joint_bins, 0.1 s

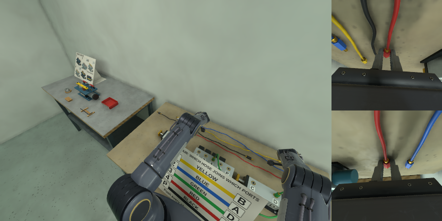R joints 1 83 -29 40 -33 58 104, 656 -403 16, 0 -60 -80, 100 0 0, 16. L joints -6 84 -25 42 -36 63 112, 655 318 16, 0 60 -80, -100 0 0, 16. Torso joints 595. Base. Camera 42 48 795, 60 43 -68, 58 -81 0

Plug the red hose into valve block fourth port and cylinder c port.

126 123 128 133 128 128 128 1 126 123 128 133 128 128 128 0 128 128 128 128
